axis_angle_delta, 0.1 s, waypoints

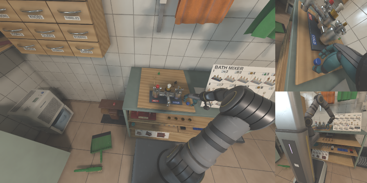R 447 -164 790, 0 0 -100, 68 73 0, 38, tips 13 14 104, 18 65 105, 3 65 105. Base. Camera 16 165 1405, 63 6 -77, 9 -100 0

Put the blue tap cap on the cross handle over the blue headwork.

position: 0.0 0.0 -0.3; rotation: -0.04 -0.42 -0.91 1.0; gripper: 3.0; thumb: 0.0 0.6 0.0; index: 0.0 -0.5 0.0; middle: 0.0 -0.5 0.0
base: 0.0 0.0 0.1
